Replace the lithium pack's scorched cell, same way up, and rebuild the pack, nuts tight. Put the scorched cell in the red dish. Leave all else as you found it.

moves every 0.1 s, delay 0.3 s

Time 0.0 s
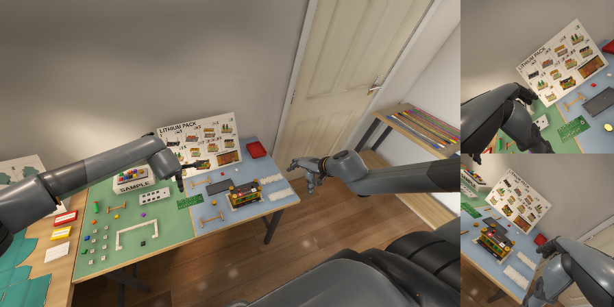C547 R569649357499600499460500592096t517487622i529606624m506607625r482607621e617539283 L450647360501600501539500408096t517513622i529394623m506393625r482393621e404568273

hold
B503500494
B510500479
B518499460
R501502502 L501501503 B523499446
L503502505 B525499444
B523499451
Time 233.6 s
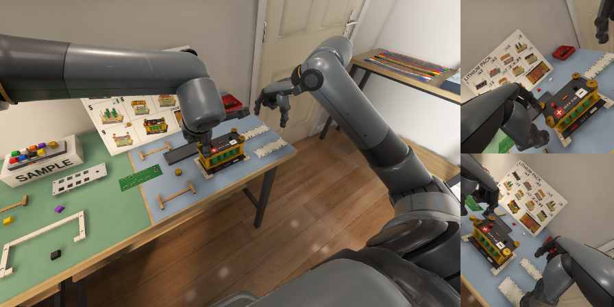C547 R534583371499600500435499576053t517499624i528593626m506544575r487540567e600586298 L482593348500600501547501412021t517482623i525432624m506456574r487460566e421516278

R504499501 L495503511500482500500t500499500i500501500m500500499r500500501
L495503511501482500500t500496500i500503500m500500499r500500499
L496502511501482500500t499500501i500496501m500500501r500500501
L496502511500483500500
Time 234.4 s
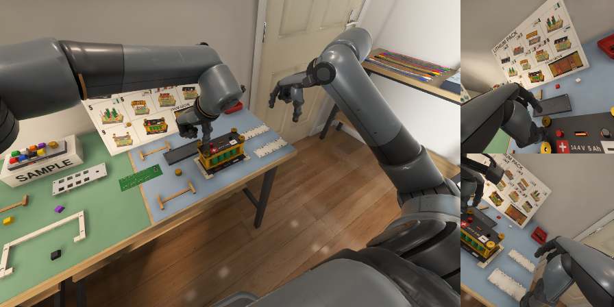C547 R542581374499600501446499584053t517499624i528593626m506544575r487540567e603584296 L477595358500600501586500450017t516477624i526431625m506456575r487460567e435522285

L500500500
hold
hold
hold
hold
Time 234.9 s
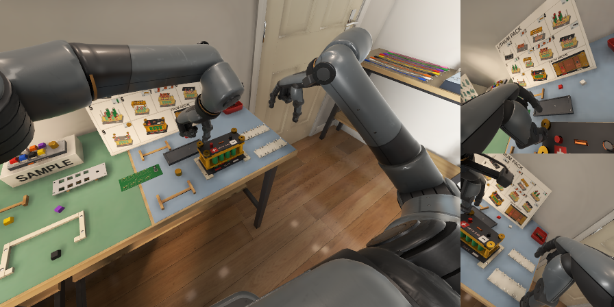C547 R542581374499600501446499584053t517499624i528593626m506544575r487540567e603584297 L477595359500600501589500455017t517477623i526430625m506456575r487460567e438524286

hold
L500499498
hold
L501499499
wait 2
L499501499
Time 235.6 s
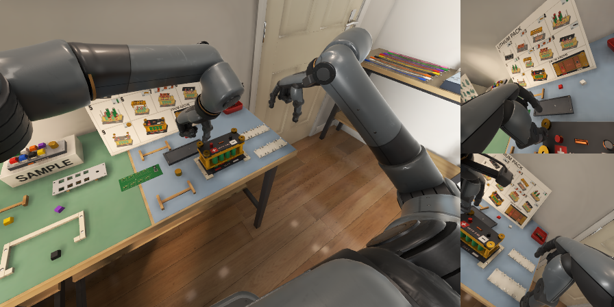C547 R542581374499600501446499584053t517499624i528593626m506544575r487540567e603584296 L477595359500600501589500455017t517477623i526430625m506456575r487460567e437523286

L499506499
L500511499
L501512499
L501511499
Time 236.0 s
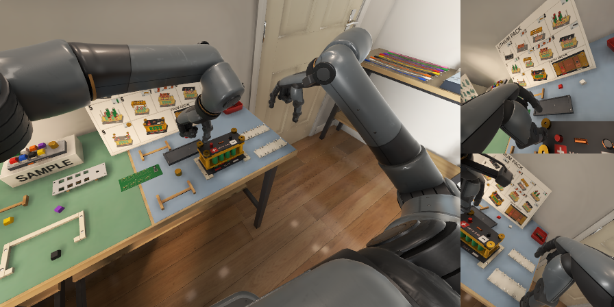C547 R542581374499600501446499584053t517499624i528593626m506544575r487540567e603584296 L477595358500600501589500455017t517477623i526430625m506456575r487460567e437523286

L500507499
hold
hold
hold
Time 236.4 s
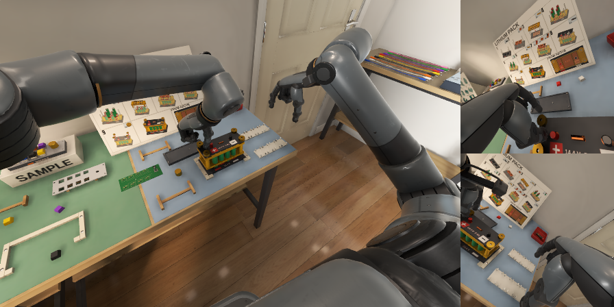C547 R542581374499600501446499584053t517499624i528593626m506544575r487540567e603584296 L477600358500600501589500455017t517477623i526430625m506456575r487460567e438526287

Lt500497500i500504500
Lt500495500i500506500
Lt500495500i500506500
Lt500496500i500506500
Lt500496500i500506500
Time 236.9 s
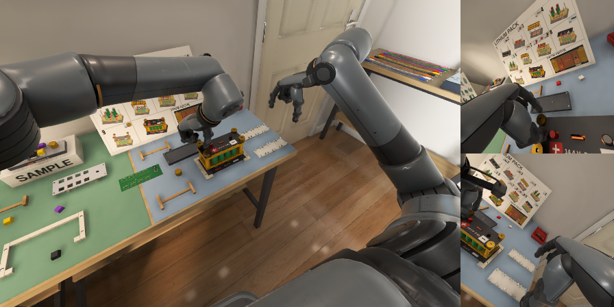C547 R542581374499600501446499584053t517499624i528593626m506544575r487540567e603584296 L477600358500600501589500455015t517476623i525432625m506456575r487460567e438526287

L500500500500501500500i500502499
L500500500500505500500t500497499i499506498
L500500500500510500500t501488497i499514495m500500498r500500498
L500500500500517500500t502481493i498522491m500500497r500500497
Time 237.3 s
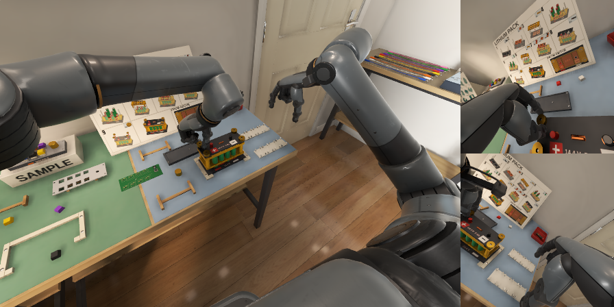C547 R542581374499600501446499584053t517499624i528593626m506544575r487540567e603584296 L477600358500600501589500455008t517471624i525438626m506456575r487460567e438526287

L500500500500524500500t502478492i498523490
L500500500500525500500t503478492i498523490m500500497r500500497
L499499500500522500500m500500497r500500497
L499499500500513500500t505479493m500500497r500500497
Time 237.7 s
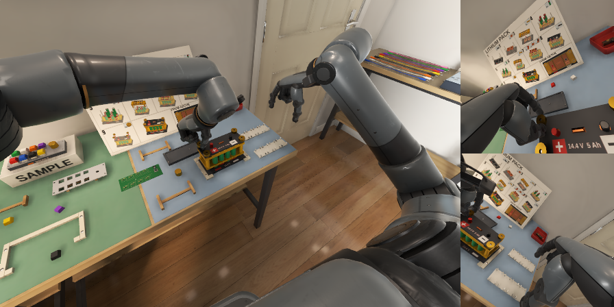C547 R542581374499600501446499584053t517499624i528593626m506544575r487540567e603584296 L477600358500600501578500438005t516469623i525440625m506456573r487460565e434524286

L500499499500505500500m500500497r500500497
L500499499
Lm500500497r500499497
hold
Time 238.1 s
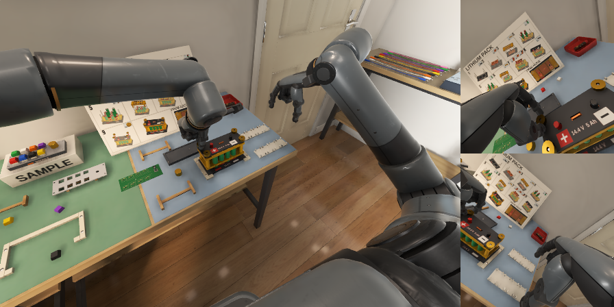C547 R542581374499600501446499584053t517499624i528593626m506544575r487540567e603584296 L477600358500600501559501419005t515469623i525440625m506456569r487460561e427523283

L500500500500504500500m500500497r500499498
L500500500500508500500
L499500500500514500500
L499500500500519500500t506478492m500499498r500499499
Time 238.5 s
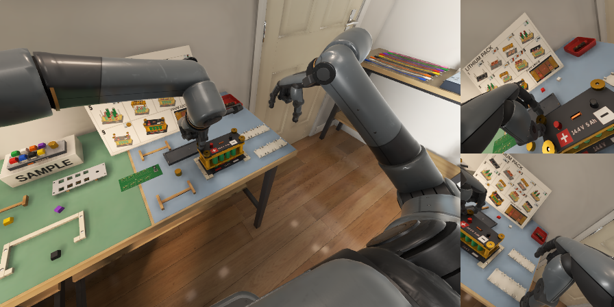C547 R542581374499600501446499584053t517499624i528593626m506544575r487540567e603584296 L477600358500600501558501419005t515469623i525440625m506456566r487459558e427522283

L500500500500524500500
L500500500499528499500
L500500500499530499500
L500500500500530500500
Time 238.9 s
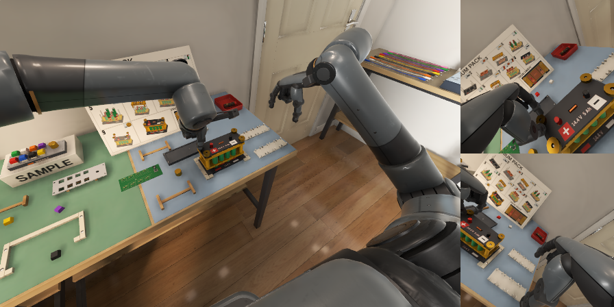C547 R542581374499600501446499584053t517499624i528593626m506544575r487540567e603584296 L477600359500600501538501407005t516469623i525440625m506455564r487458557e422522281

L500500500500527500500
L500500500500523499500
L500500500500514499500e492507497
hold
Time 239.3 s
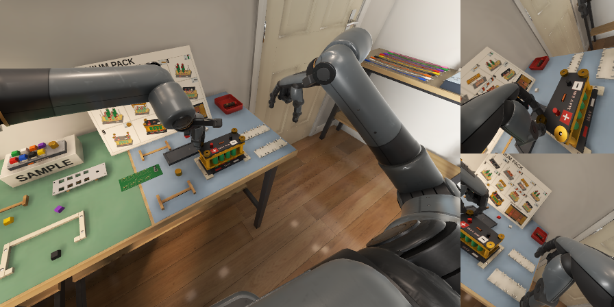C547 R542581374499600501446499584053t517499624i528593626m506544575r487540567e603585296 L477600359500600501495501400005t516469623i525440625m506455563r486458556e412526278

hold
L500500499500497500500t503484495i498518493
L500500499500493500500t501494499i499506498
L500500499500488500500t500501500i500499500
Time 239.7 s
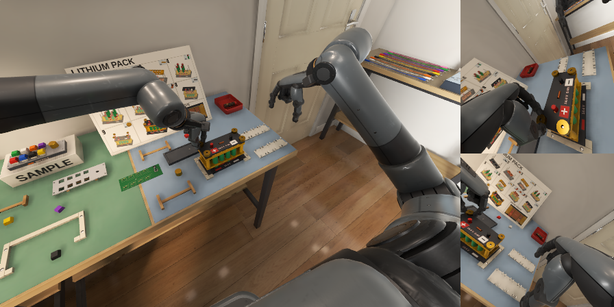C547 R542581374499600501446499584053t517499624i528593626m506544575r487540567e603584296 L477600359501600501478501402006t517469623i525440625m506455563r486458556e408529276

L500500499500481500500t501501500i500499500
L500500499499471501500t501502500i500498500
L500500499500462501500t501502500i500499500
L499500499500458501500t501506500i501495500m500501502r500501502
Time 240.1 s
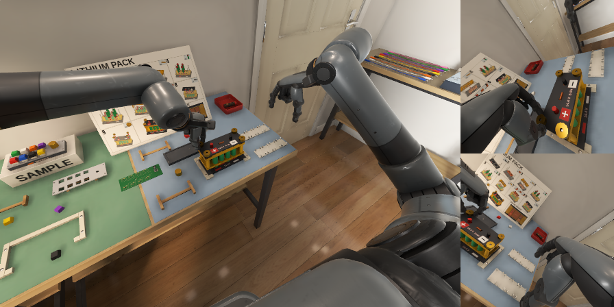C547 R542581374499600501446499584053t517499624i528593626m506544575r487540567e603584296 L477600359501600501492501400008t515470623i525438625m506455563r486458556e410527277

L500500499500458500500t501506500i501494499m500501506r500501505
L501499499500458500500t501506500i501496499m500500507r500502506
L501499499500459501500t500503500i500498500m500500506r500501506
L501500499500466501500t500499500m500500506r500501505
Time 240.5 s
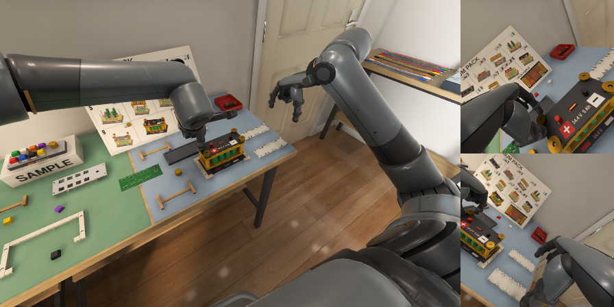C547 R542581374499600501446499584053t517499624i528593626m506544575r487540567e603584297 L477600358501600500546500411013t517474623i525434625m506456564r487458557e421522281

L501500499500476500500r500500504
L500500499500487500500m500500503
hold
Lm500500501
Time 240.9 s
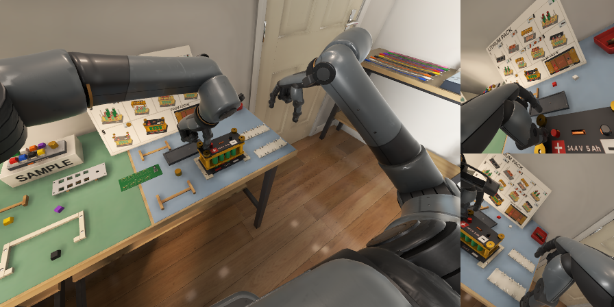C547 R542581374499600501446499584053t517499624i528593626m506544575r487540567e603584296 L477600358500600501586500449018t517478623i526431625m506456572r487460565e435524286

hold
Lt500498500i500503500
Lt500496500i500505500
Li500506500
Lt500496500i500506500
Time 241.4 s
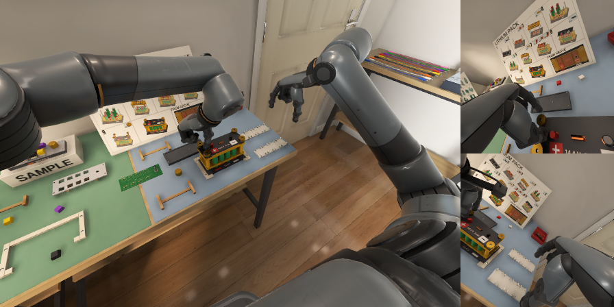C547 R542581374499600501446499584053t517499624i528593626m506544575r487540567e603584296 L477600358500600501589500455017t517477623i526431625m506456575r487460566e438526287

Li500506500
Lt500497501i500506500
L500500500500501500500t500498500i500505499
L500500500500504500500t501489497i499513495m500500498r500500498
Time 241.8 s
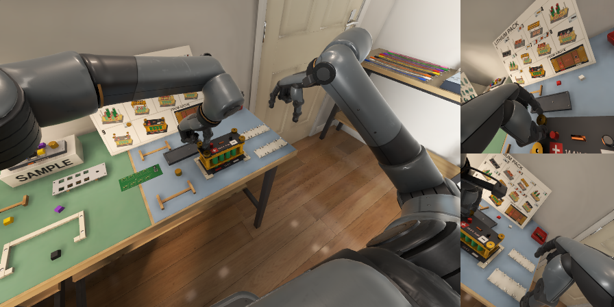C547 R542581374499600501446499584053t517499624i528593626m506544575r487540567e603584296 L477600358500600501589500455009t517472623i525437625m506456575r487460566e438526287

L500500500500508500500t502480493i499520491m500500497r500500497
L500500500500513500500t502478492i498522490
L500500500500519500500t503477492i498523490m500500497r500500497
L500499500500525500500m500500497r500500497
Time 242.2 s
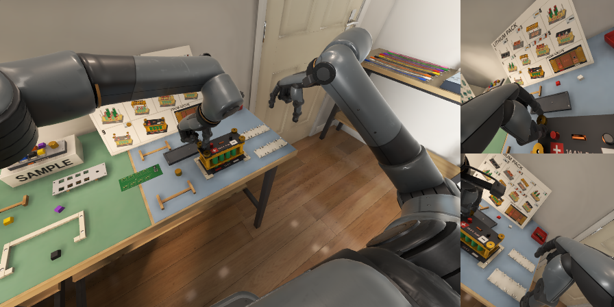C547 R542581374499600501446499584053t517499624i528593626m506544575r487540567e603584296 L477600358500600501587500451007t517471624i525440625m506456574r487460565e437525287

L499499500500527500500m500500497
L499500500500521499500t506478493m500500497r500500497
L499500499500515499500
L500500499500511500500m500500497r500499497
